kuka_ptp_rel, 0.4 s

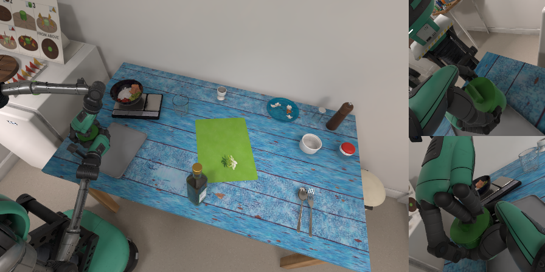R joints -5 12 -19 119 29 -34 52, 463 7 92, 24 88 -40, 97 -25 2, 63, tips 14 4 124, 21 80 125, 4 83 125, -12 84 121, -28 88 110. L joints 95 0 -99 56 112 -112 -139, 457 -1 130, 3 7 -100, 95 -32 1, 83, tips 19 1 125, 22 -97 125, 5 -97 126, -10 -43 56, -22 -42 51. Torso joints 236. Base. Camera 195 -650 923, 50 22 -84, 45 -89 3

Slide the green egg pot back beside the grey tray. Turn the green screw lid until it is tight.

R: PTP_REL {A1 -0.01, A2 0.00, A3 0.04, A4 0.14, A5 -0.01, A6 -0.09, A7 0.03}
R: GRIP(48.1)
L: PTP_REL {A1 -0.53, A2 5.70, A3 2.28, A4 3.62, A5 5.15, A6 7.42, A7 17.32}
L: GRIP(91.6)
L: SET_thumb({thumb_x -3.7, thumb_y 3.3, thumb_z 0.0})
L: SET_index({index_x 0.5, index_y -1.4, index_z 0.0})
L: SET_middle({middle_x 1.1, middle_y -0.5, middle_z 0.1})
L: SET_ring({ring_x 0.3, ring_y 1.5, ring_z 6.8})
L: SET_little({little_x 0.2, little_y 1.9, little_z 6.5})
